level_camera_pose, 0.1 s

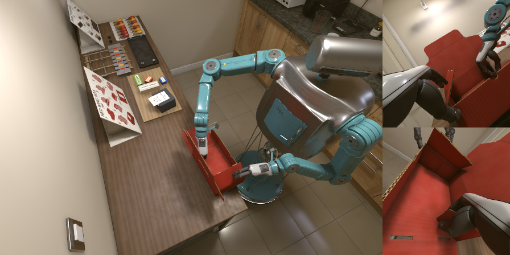R 58 1001 486, 0 100 -1, -3 -1 -100, 0, tips 17 40 123, 20 53 124, 5 51 124. L 232 921 347, -61 79 -2, 75 59 29, 70, tips 16 -5 124, 20 -90 126, 4 -90 125. Base. Camera 1897, -1 83 56, 100 1 0
R514750371500600499497499400000t500500500i500500500m500500500 L558730337439579498575559529070t500500500i500500500m500500500 B500500500

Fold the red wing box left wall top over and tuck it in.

R515754372500600500497500400000t500515494i500490496m500496498 L556732337453588497584546529053t500495501i500503500m500503500
